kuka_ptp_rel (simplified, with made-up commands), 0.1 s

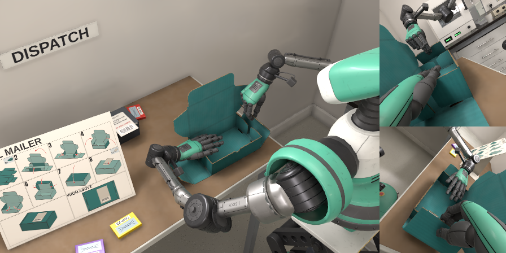R joints 60 49 -60 103 87 -75 -37, 445 -129 122, -2 -14 -99, 13 98 -14, 0, tips 17 48 124, 22 65 124, 8 57 130, -10 42 56, -22 41 51. L joints 41 27 -40 58 110 -82 -88, 466 98 3, -18 -46 -87, 4 88 -47, 27, tips 50 -106 74, 27 -141 100, 4 -154 102, -18 -145 97, -40 -123 85. Torso joints 325. Base. Camera -246 799 1137, 54 -48 -69, -65 -76 1

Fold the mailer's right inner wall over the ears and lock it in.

R: PTP_REL {A1 -0.12, A2 0.09, A3 0.02, A4 -0.07, A5 0.02, A6 0.09, A7 -0.19}
R: SET_thumb({thumb_x -1.0, thumb_y -6.9, thumb_z 5.0})
R: SET_middle({middle_x 1.0, middle_y 6.1, middle_z 6.0})
R: SET_ring({ring_x 1.0, ring_y -0.9, ring_z 0.8})
L: PTP_REL {A1 -0.04, A2 0.03, A3 0.00, A4 0.12, A5 -0.01, A6 0.04, A7 0.06}
L: GRIP(28.3)
